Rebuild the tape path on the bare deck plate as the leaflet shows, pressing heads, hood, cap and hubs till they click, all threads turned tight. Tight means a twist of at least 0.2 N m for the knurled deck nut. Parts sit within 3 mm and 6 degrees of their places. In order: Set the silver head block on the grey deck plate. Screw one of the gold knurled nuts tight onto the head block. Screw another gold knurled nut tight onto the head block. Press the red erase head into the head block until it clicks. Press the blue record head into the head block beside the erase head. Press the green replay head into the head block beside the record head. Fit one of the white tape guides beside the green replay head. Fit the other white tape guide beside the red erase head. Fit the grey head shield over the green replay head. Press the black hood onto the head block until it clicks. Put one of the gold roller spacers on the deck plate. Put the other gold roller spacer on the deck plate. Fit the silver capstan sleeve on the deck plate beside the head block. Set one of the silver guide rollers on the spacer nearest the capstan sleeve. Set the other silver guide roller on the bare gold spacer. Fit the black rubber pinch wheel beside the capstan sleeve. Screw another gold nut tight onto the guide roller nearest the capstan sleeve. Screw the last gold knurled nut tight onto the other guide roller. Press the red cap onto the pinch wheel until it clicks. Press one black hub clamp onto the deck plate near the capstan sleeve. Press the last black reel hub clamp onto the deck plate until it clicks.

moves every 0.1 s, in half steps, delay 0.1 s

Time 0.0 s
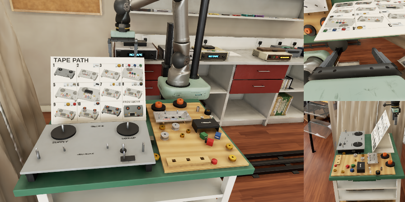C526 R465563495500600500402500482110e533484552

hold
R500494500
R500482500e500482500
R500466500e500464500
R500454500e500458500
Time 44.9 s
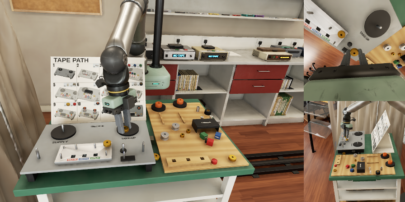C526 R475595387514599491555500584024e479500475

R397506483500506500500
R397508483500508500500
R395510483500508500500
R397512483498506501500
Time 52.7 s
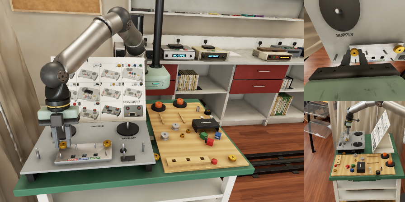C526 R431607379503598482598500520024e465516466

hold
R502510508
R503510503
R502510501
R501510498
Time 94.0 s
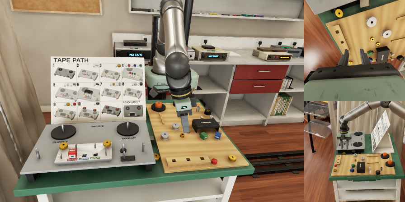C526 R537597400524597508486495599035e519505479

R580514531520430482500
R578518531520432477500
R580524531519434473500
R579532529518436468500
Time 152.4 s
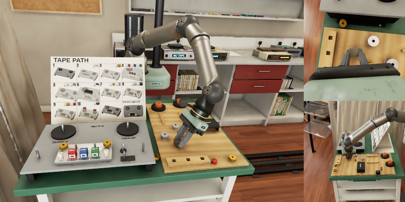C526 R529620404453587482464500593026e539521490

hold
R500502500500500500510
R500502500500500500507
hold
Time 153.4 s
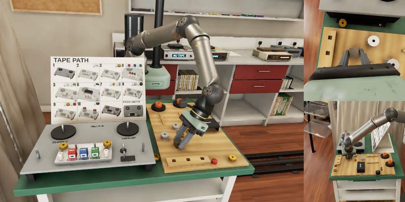C526 R529618404453587482464500593040e539519491

R507458504501500498500
R501464502507500481500
R493474498514500464500
R486490494521500450500
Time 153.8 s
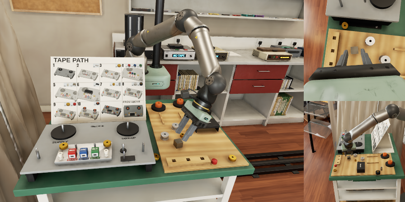C526 R531610405459590484464500593040e536513491

R486504494524500441500
R483508493525500436500
R481508493524500434500
R483506492526500432500
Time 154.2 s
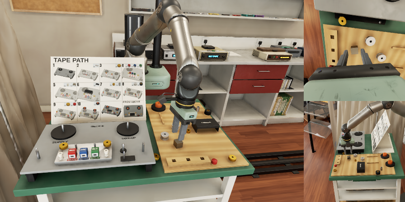C526 R527610404499600500464499593040e512505480

R483502492526500434500
R481500493523500437500
R483498492520500442500
R486498494518500455500
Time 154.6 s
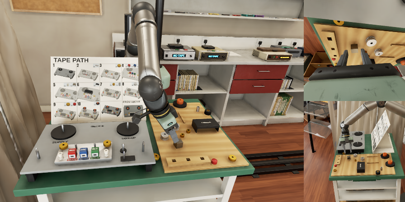C526 R523610402546587518464500593040e487511468

R491500497512500469500
R498500499506502484500
R498500501
hold
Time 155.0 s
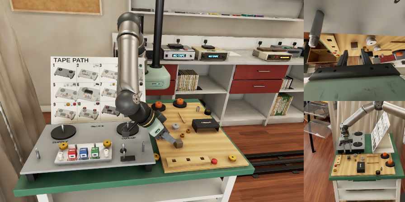C526 R521610401565571525464500593040e476520463

R500500500
hold
hold
R500502500
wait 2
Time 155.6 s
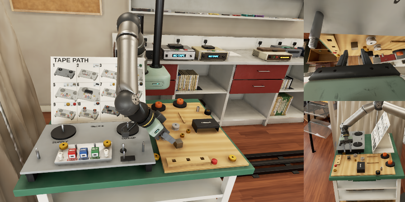C526 R521610401566571525464500593040e475520463

hold
R509510503
R519520507502498499500
R524524510
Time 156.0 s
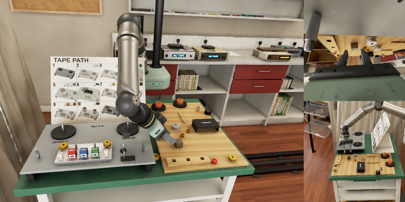C526 R523611402566571525464500593040e476521463

R522524510
R520520511
R517518508
R509510503
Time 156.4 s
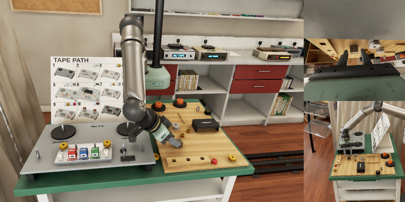C526 R527616404566571526464499593040e478523462

hold
R500500500
hold
R500500500499500498475
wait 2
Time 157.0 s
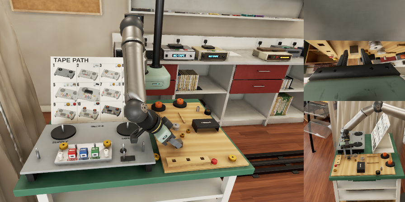C526 R528617404566570526464500593026e478523462

hold
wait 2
R500486500
R500468500
R500456500
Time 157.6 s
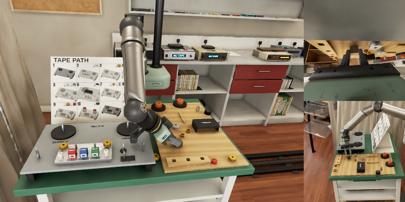C526 R528616404566570526464500593026e478523462

R498450499496498501500
R483444492487494504500
R464438486475490506500
R445438477459484508500
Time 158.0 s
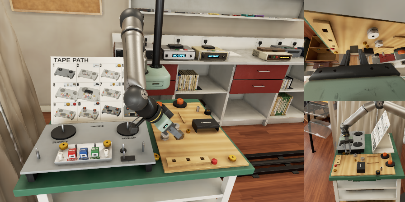C526 R527605403565572524462504592026e478515466

R431440471447478512500
R422450469442474517500
R417462466442470522500
R416474464442470523500
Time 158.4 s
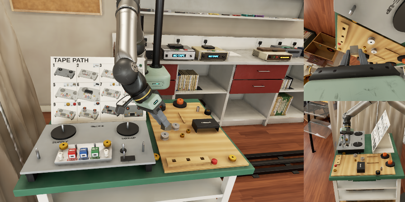C526 R512592397556583503446533578026e473500475

R416482464443470525500
R416490464444468529500
R414498465445468533500
R415502467448470534500
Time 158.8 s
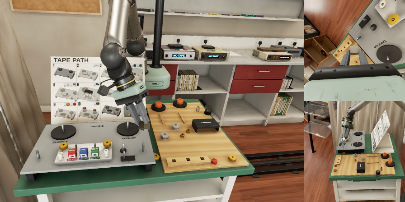C526 R493588389541588477423547543026e467492482

R415502467449470538500
R414506465452470541500
R417512466454472543500
R422518469456474542500
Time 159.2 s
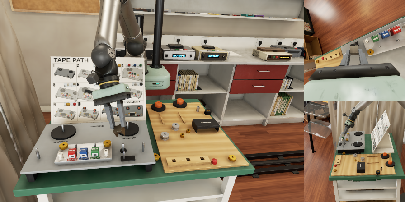C526 R474589382524583450405531505026e459490486

R429522473462478541500
R453530481475486528500
R479532492487494512500
R493518498495498504500
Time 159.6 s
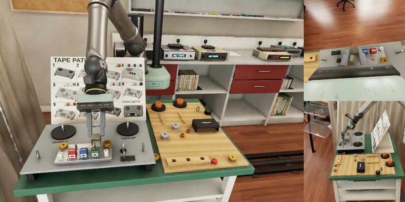C526 R459594376512572432401502484026e446495486

hold
R500500500
hold
hold
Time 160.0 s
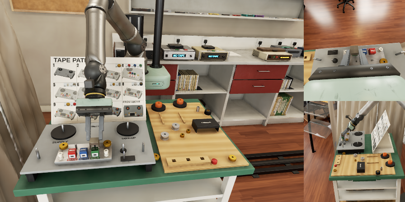C526 R458596375511571430401500483026e444496485

R500506500
R500510500502500499500
R499510498
R500510500
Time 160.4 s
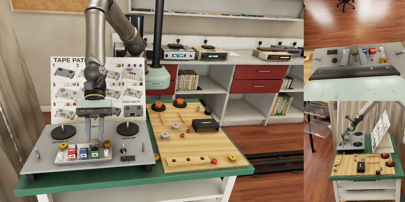C526 R458598375512571431401500483026e444497485

R500512500
R500512500
R500510500
R500510500
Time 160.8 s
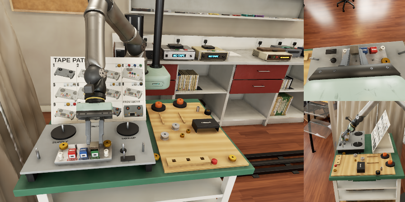C526 R458601375512571431401500483026e443499483

R500512500
R500510500
R499506502
hold
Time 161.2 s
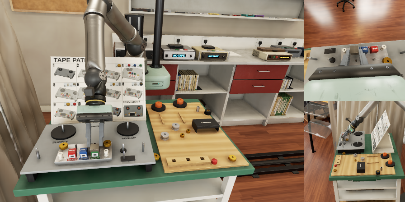C526 R458603375512571431401500483026e442500483

R500500500
hold
R500500500500500500510
R500500500500500500507
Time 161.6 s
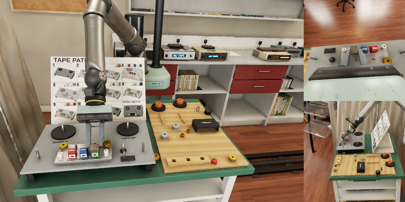C526 R458603375512571431401500483031e442500483

hold
hold
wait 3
R499484504
R501466510
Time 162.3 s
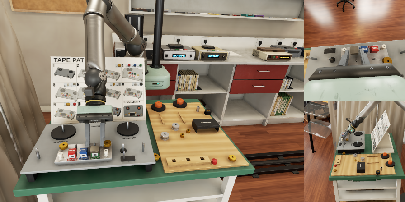C526 R458603375512571431401500483033e442500483

R515458521502500501500
R534460530507500502500
R561476538511500501500
R583496548513500502500
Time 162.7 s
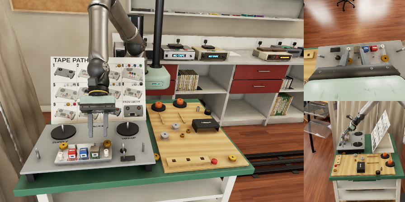C526 R462594380511573432401500483033e448492487

R590504550516500504500
R591502552516500504500
R591502552515500502500
R593502552515500502500
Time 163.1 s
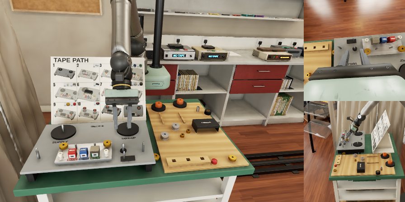C526 R484594392510581442401500483033e474483492

R590502550516500504500
R591502552516500504500
R591504552516500504500
R591504552516500504500
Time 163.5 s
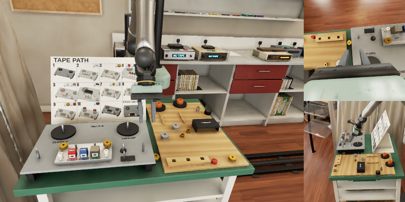C526 R501594403508586450401500483033e491480496

R593504552515500502500
R593504552515500502500
R591508552516500504500
R591510552516500504500
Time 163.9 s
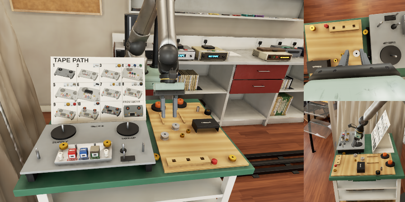C526 R522595414507592461401500483033e507481504

R590512550515500502500
R590516550513498502500
R590520550513498502500
R588524551515500502500
